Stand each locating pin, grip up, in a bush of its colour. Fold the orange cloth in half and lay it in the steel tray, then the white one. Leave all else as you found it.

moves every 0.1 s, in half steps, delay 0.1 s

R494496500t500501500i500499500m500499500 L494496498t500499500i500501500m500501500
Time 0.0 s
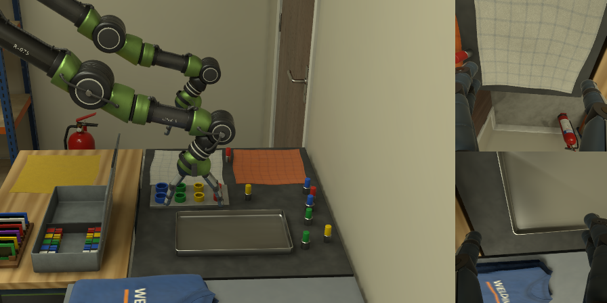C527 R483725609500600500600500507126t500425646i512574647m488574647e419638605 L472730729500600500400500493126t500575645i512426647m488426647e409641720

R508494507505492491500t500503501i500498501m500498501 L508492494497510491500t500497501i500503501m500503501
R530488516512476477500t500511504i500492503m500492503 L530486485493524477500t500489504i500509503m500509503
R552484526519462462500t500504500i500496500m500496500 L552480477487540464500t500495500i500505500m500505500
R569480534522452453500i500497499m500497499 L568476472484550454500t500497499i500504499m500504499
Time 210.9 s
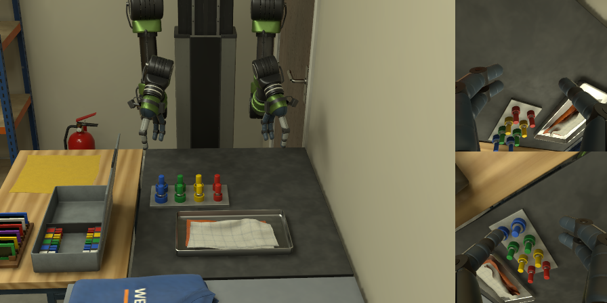C527 R440721698500600492537507593072t500455646i512544647m488544646e433728779 L547720704502599490549490413072t500546646i512456647m488456647e539728786

R443490565515514501500 L522490573518486504500t500501500m500499500
R466494539 L513494544512492502500
R483496520504504499500
hold
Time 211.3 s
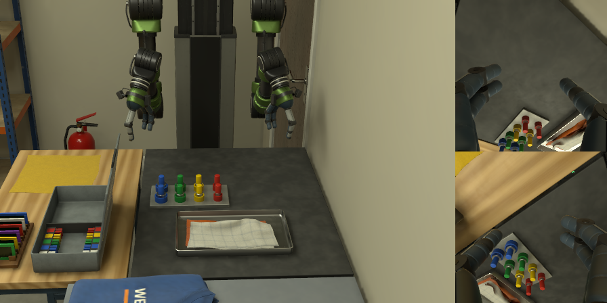C527 R431719708500600499544501590075t500454646i512545647m488545646e432728781 L550719716500600499556499417074t500546646i512455647m488455647e540728787

hold
L501500503
hold
hold
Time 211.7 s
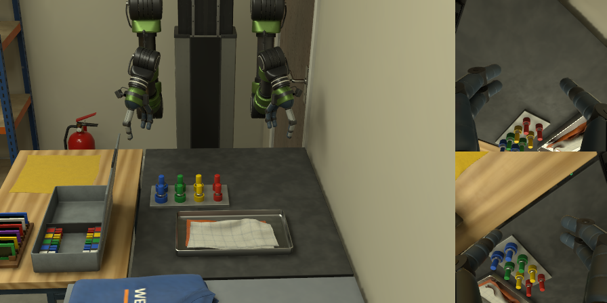C527 R431719708501600499544500590075t500454646i512545647m488545646e431728781 L550719716500600500556500417075t500546646i512455647m488455647e540728787

hold
L499498502
hold
hold
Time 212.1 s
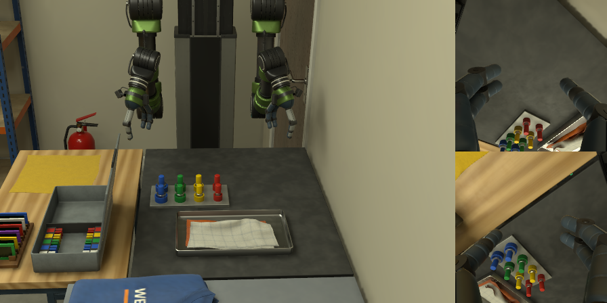C527 R431719708501600499544500590075t500454646i512545647m488545646e432728781 L551719716500600500556500417075t500546646i512455647m488455647e540728787

hold
hold
hold
hold
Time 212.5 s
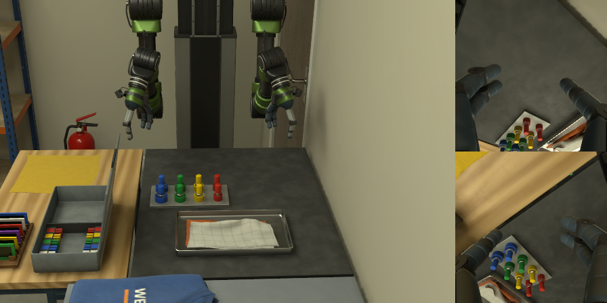C527 R431719708501600499544500590075t500454646i512545647m488545646e432728781 L551719716500600500556500417075t500546646i512455647m488455647e540728787

done
